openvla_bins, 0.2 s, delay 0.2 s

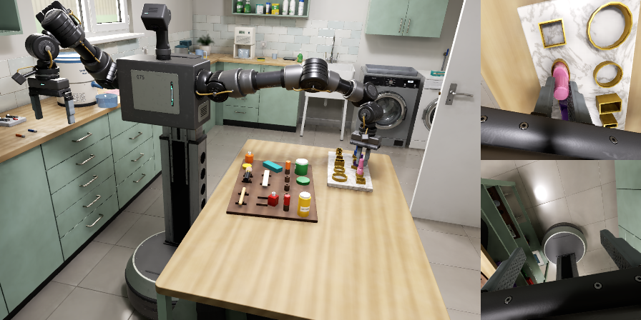R -572 -132 1105, -3 92 40, -96 -15 25, 110. L 502 8 1480, -3 91 40, -80 -27 54, 19. Base. Camera 665, 3 -92 -40

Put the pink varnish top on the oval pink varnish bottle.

128 128 128 128 128 128 255 128 128 128 127 189 153 37 128 128 128
